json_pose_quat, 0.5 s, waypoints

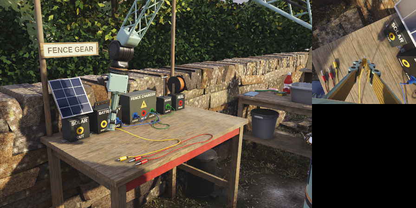R 924 218 108, 8 15 -99, 84 -55 -2, 13. Base. Camera -51 941 514, 67 -70 -25, -72 -69 1
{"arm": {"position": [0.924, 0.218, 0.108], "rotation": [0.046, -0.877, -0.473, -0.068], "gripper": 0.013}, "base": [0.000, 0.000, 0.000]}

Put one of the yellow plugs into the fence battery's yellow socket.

{"arm": {"position": [0.979, 0.160, 0.103], "rotation": [0.013, -0.984, -0.155, -0.085], "gripper": 0.000}}
